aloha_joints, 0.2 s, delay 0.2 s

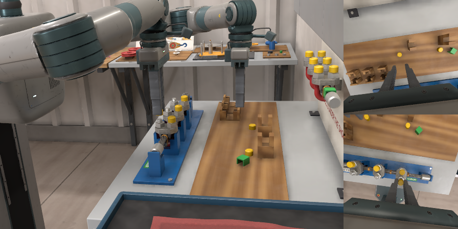R joints 100 27 -85 114 -78 95 -95, 507 -70 127, 0 0 -100, 6 -100 0, 20. L joints 93 24 -84 77 -88 98 -123, 700 131 89, -1 -1 -100, 6 -100 1, 32. Torso joints 613. Camera 818 -1006 447, -27 91 -33, 96 26 -6
[1.622, 0.417, -1.461, 1.352, -1.543, 1.706, -2.144, 0.25, 1.745, 0.466, -1.481, 1.993, -1.361, 1.661, -1.657, 0.15, 0.613]

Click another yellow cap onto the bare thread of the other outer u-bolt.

[1.572, 0.370, -1.487, 1.215, -1.602, 1.640, -2.242, 0.25, 1.746, 0.466, -1.481, 1.994, -1.361, 1.660, -1.656, 0.00, 0.613]
